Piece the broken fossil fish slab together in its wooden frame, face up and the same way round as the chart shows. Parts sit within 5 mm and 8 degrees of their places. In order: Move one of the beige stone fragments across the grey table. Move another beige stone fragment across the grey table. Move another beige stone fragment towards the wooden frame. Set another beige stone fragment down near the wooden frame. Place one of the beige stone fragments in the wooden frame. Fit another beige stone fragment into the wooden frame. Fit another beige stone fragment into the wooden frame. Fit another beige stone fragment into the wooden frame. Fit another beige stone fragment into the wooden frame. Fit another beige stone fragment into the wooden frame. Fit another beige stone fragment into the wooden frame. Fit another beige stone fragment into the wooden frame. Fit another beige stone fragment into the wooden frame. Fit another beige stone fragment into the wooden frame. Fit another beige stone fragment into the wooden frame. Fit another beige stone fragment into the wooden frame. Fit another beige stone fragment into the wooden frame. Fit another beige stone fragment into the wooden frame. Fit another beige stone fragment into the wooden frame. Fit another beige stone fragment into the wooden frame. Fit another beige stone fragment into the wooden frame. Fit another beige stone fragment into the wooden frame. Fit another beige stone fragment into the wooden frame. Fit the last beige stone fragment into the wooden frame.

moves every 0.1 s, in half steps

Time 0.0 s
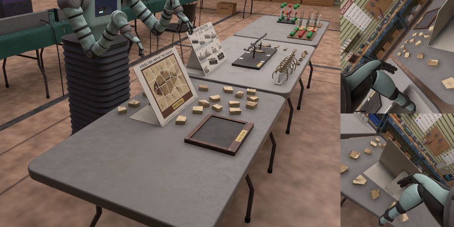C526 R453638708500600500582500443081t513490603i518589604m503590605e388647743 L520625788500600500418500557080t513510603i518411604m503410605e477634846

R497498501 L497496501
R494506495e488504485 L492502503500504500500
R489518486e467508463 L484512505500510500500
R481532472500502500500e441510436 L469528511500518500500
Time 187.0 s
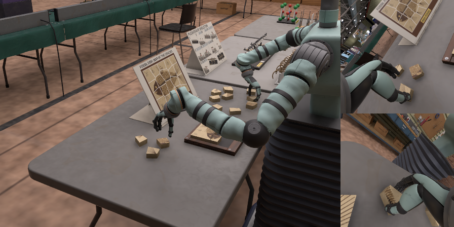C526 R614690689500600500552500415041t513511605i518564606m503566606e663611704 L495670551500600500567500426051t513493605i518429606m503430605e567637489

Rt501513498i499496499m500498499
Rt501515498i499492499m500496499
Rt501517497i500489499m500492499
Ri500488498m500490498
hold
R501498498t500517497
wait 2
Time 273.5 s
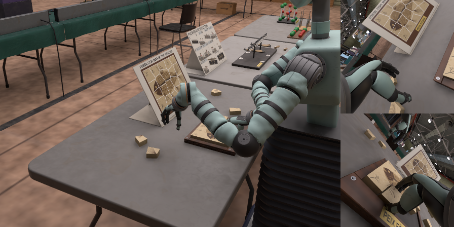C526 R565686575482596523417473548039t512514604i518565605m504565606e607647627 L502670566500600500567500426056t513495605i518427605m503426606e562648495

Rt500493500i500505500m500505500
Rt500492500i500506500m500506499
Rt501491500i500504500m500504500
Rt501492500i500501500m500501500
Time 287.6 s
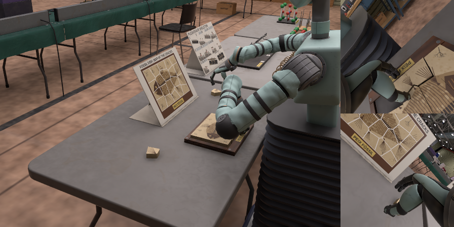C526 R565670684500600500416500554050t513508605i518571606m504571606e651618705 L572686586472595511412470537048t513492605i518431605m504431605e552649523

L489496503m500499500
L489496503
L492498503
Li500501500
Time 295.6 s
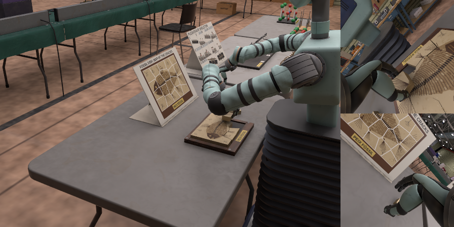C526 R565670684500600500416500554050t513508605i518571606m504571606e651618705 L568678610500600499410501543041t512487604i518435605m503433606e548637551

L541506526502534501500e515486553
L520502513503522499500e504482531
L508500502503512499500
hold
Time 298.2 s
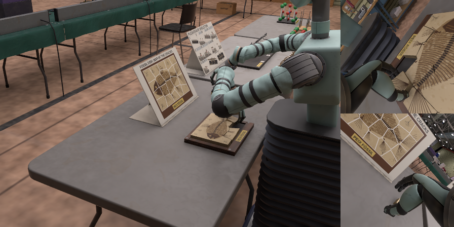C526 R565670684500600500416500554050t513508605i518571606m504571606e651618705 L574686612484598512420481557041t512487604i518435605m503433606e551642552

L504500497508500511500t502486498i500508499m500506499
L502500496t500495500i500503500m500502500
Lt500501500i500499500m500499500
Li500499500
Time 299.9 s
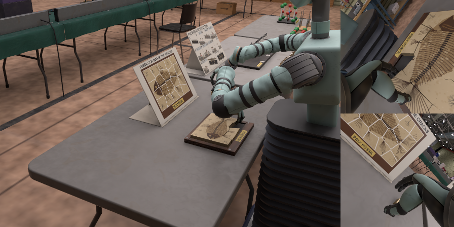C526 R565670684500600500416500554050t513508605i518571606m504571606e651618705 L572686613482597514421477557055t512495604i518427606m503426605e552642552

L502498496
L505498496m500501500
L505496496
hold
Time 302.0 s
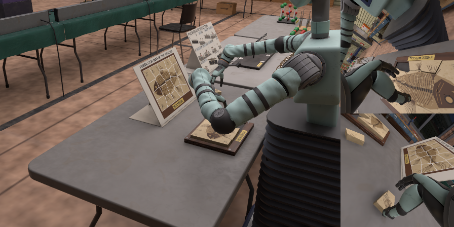C526 R566683708500600499422499437061t513502605i518576606m504576606e649621704 L551671592500600500413500451055t512495604i518427606m503427605e547639514

L466496462500446500500
L466496462500448500500e525508443
L466496462500446500500
L466498462500446500500
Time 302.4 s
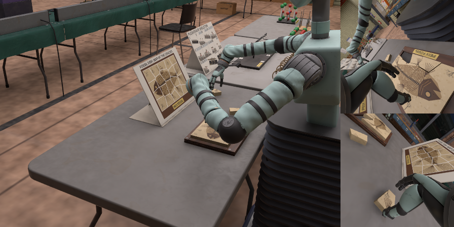C526 R566683708500600500423499436061t513502605i518576606m504576606e649621704 L543671584501600500441500419055t512495604i518427606m503427605e552640500

L466498462502446501500
L467498463499446502500
L467496463499448502500e527500460
L465496464500448500500e530502464
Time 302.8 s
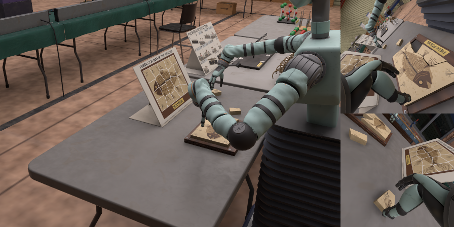C526 R566683708500600500423500436061t513502605i518576606m504576606e649621704 L536671577500600500473500404055t512495604i518427606m503427605e559640489

L465496464500446500500e526500466
L467498463500446500500
R501498498 L467498463500446500500
L465496464499446502500
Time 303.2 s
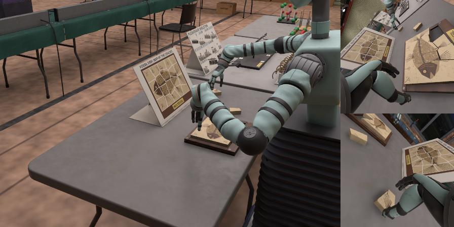C526 R566683708500600500423500436061t513502605i518576606m504576606e649621704 L529671568501600500515500401055t512495604i518427606m503427605e564639481

L467496465499446502500
L468496466499446502500e520506488
L472496467500450500500
L479498476500460500500
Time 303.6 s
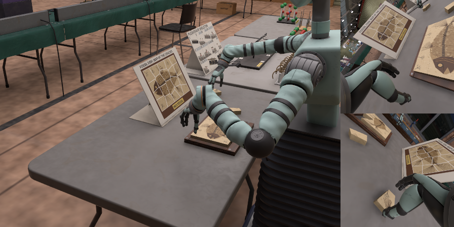C526 R566683708500600500423500436061t513502605i518576606m504576606e649621704 L520670560501600500557500418055t512495604i518427606m503427605e569639478

L488498485499472502500
hold
L499498497
L501498498500500500500
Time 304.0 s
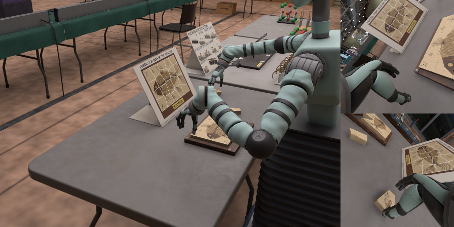C526 R566683708500600500423500436061t513502605i518576606m504576606e649621704 L518670558500600500567500426055t512495604i518427606m503427605e569639477

hold
R501498498
R502510501
R502524501
R503528499
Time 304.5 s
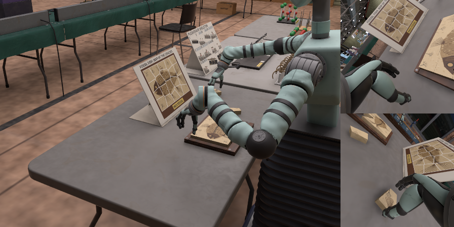C526 R566686708500600500423500436061t513502605i518576606m504576606e648623703 L518670558500600500567500426055t512495604i518427606m503427605e569639477

R501524498t500502500i500499500m500497500
R501514498t500507500i500493500m500492500
R503504499t500511500i500489500m500488500
Rt500511500i500489500m500489500
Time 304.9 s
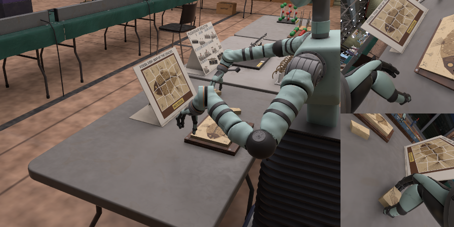C526 R565690708500600500423499436050t513508605i518570606m504569606e647625702 L518670558501600500567500426055t512495604i518427606m503427605e569639477

Rt500504500i500496500m500495500
R503498499501500498500t500499500m500499500
Rt500507499i500496499m500497499
Rt501515498i500492499m500495498
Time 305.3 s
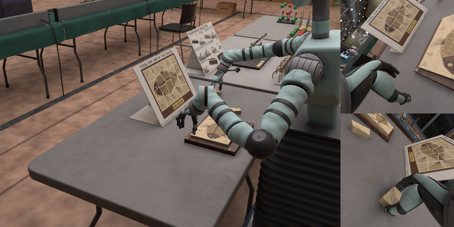C526 R566690708500600500423500436043t513510605i518566605m504566605e647625702 L518671558501600500567500426055t512495604i518427606m503427605e569639477

Rt501519497i500489498m500493498
R501494498
R501486498t501519497i500488498m500492498
R502476496
R504464484500492500500
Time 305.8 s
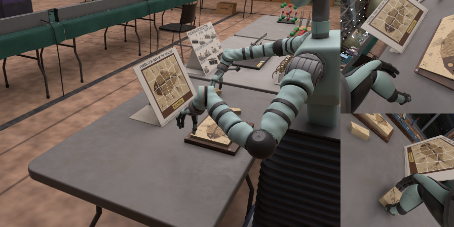C526 R566688708501600500423500436042t513511605i518566605m504566605e648624703 L518670558501600500567500426055t512495604i518427606m503427605e569639477

R506456467500480500500
R506454440499466502500
R508454414499454502500
R510466397500448500500
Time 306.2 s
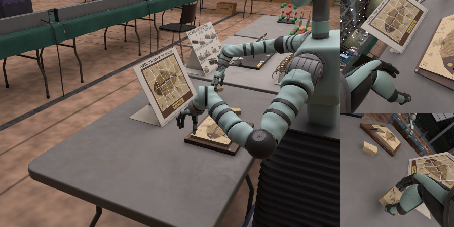C526 R567680698500600500437500422042t513511605i518565605m504566605e649620704 L518670558500600500567500426055t512495604i518427606m503427605e569639477

R511480391499446497500
R512488389498446499500
R512494389498446499500
R512496389498446499500e452508484
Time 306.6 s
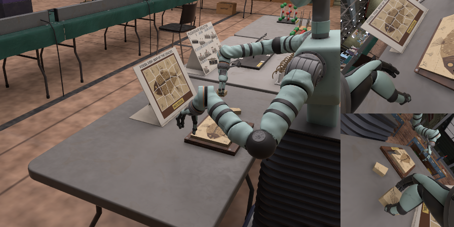C526 R569677672500600501477501403042t513511605i518565605m504566605e643621702 L518671558501600500567500426055t512495604i518427606m503427605e569639477

R512496389498448499500
R512496389498448499500
R512496389500446500500
R512496389500446500500
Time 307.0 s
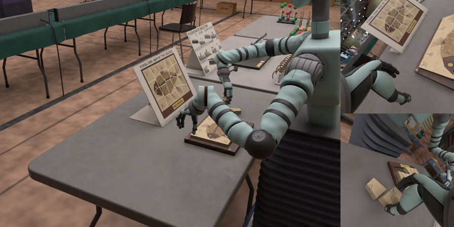C526 R572677648500600501518501402042t513511605i518565605m504566605e631624697 L518670558501600500567500426055t512495604i518427605m503427605e569639477

R511496391498448499500
R513496392498448499500
R513496392500448500500
R513498392500448500500
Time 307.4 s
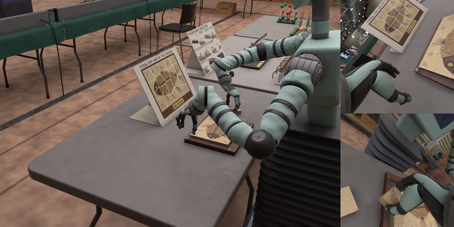C526 R574677624500600501555500416042t513511605i518565605m504566605e616626685 L518671558501600500567500426055t512495604i518427606m503427605e569639477

R512502394500448500500
R512506403500450500500
R511508418500452500500
R510506446497462501500
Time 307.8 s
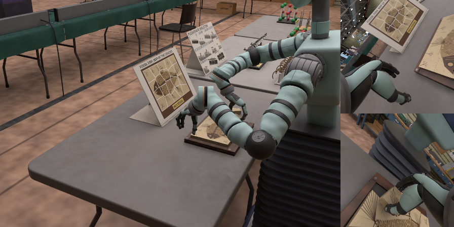C526 R576679602501600501583500444042t513511605i518565605m504566605e602627667 L518671558501600500567500426055t512495604i518427606m503427605e569639477

R507502474497474501500
R504498493499488502500
hold
hold
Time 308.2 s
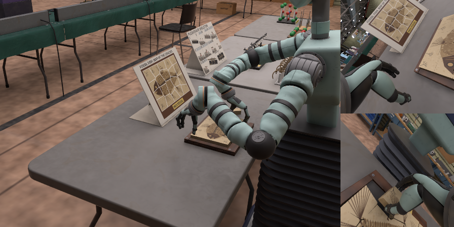C526 R577679599500600500589500454042t513511605i518565605m504566605e600627662 L518671558501600500567500426055t512495604i518427606m503427605e569639477

R503498499500500500500
hold
hold
R503496499503498499500
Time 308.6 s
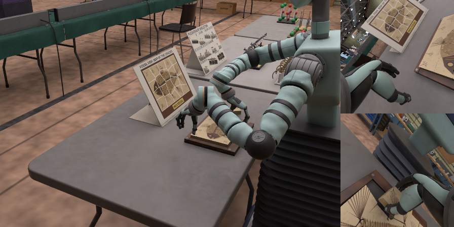C526 R577680599500600500589500454042t513511605i518565605m504566605e600627662 L518671558501600500567500426055t512495604i518427606m503427605e569639477

R505496496
R505500496503498499500
R503504499
R502510501
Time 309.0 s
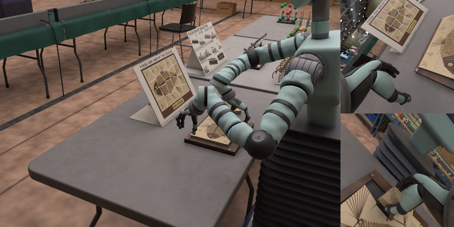C526 R577680598501600502590500456042t513511605i518565605m504566605e599627660 L518671558501600500567500426055t512495604i518427606m503427605e569639477

R502514501
R497510501
R494504499
R490500497
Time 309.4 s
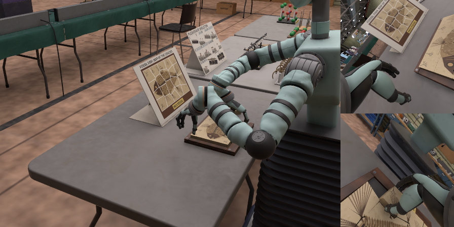C526 R576683598501600502590500456042t513511605i518565605m504566605e599628659 L518671558501600500567500426055t512495604i518427605m503427605e569639477

R490498497501500503500
R499502497505500512500
R506506497509500522500
R508506497511500526500
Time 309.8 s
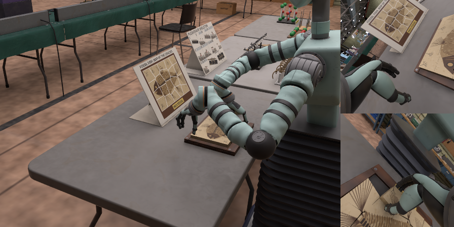C526 R575685597493600506589509456042t514511605i518566605m504566605e599629659 L518670558501600500567500426055t512495604i518427605m503427605e569639477

R509504496512500524500
R508502497510500516500
R508500497504500509500t499514498i499491499m500494499
R507500499502500505500t500505500i500497500m500498500
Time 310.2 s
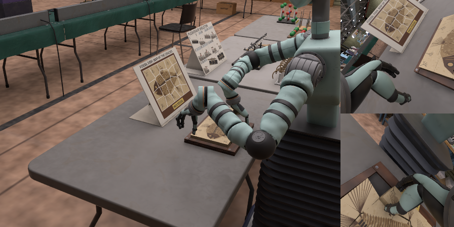C526 R576686597480597513587524457042t514511605i518566605m504566605e599629660 L518671558501600500567500426055t512495604i518427606m503427605e569639477

R504498502t500499500i500501500m500501500
Rt500499500i500501500m500502500
Rt500499500i500502500m500502500
Rt500498500i500502500m500503500
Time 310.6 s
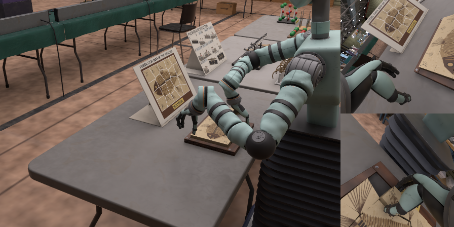C526 R576686597479597513587525457046t514509605i518567605m504568605e600629660 L518671558501600500567500426055t512495604i518427606m503427605e569639477

Rt500495500i500506500m500506500
Rt499496500i500506500m500506500
Rm500506500
Ri500504500
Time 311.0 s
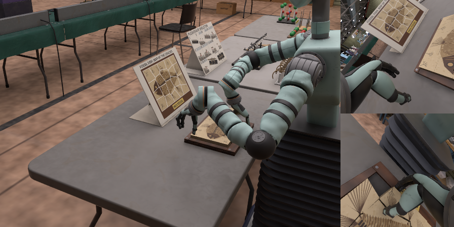C526 R576686597479597513587525457055t513505605i518572605m504573605e600629660 L518671558501600500567500426055t512495604i518427605m503427605e569639477

Rm499504500
R499498502i500503500
R495498504i500503500
R493498505
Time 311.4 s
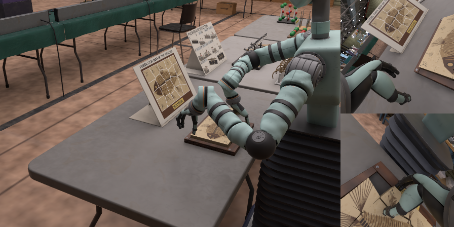C526 R575686597479597513587524457058t513505605i518575605m503576605e599629660 L518671558501600500567500426055t512495604i518427606m503427605e569639477

R493498505
hold
R502498501i499500500m500499501
R504498500i499499500
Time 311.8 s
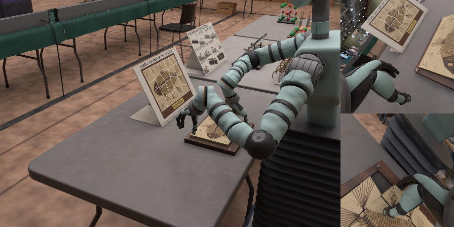C526 R574685598479597513587524457059t513504605i518576605m503576605e599628660 L518671558501600500567500426055t512495604i518427606m503427605e569639477

R507498499i500498500m501498501
hold
R504498500m501499500
hold
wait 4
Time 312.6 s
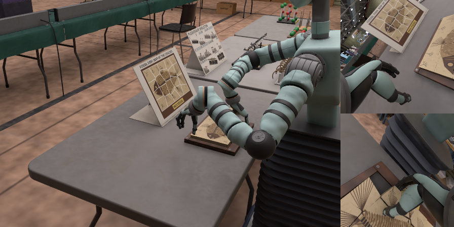C526 R575685597479597513587525457057t513504605i518574605m504573606e599628660 L518671558501600500567500426055t512495604i518427606m503427605e569639477

R503498504m500501500
hold
hold
hold
R502490501
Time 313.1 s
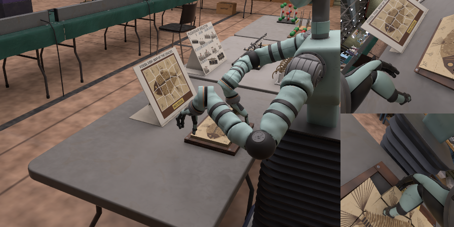C526 R575685598479597513587525457057t513504605i518574605m504574605e600628660 L518671558501600500567500426055t512495604i518427606m503427605e569639477

R503480504500502500500
R504472518496512498500
R508466536492522498500t500502500i500498500m500498500
R511468562488532496500m500499500
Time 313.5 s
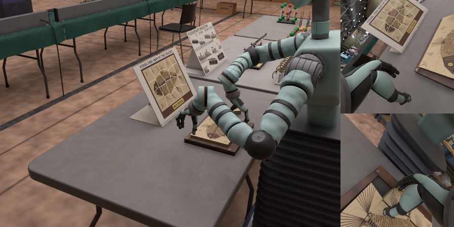C526 R575680602481597512583523449057t513505605i518574605m504574606e601626667 L518671558501600500567500426055t512495604i518427606m503427605e569639477

R513474579488540494500t500508500i500495500m500497500
R513482588487544491500t499500500i500499500m500499500
R514492591485544490500t500506500i500495500m500496500
R514498591488544489500t500498500i500501500m499500500
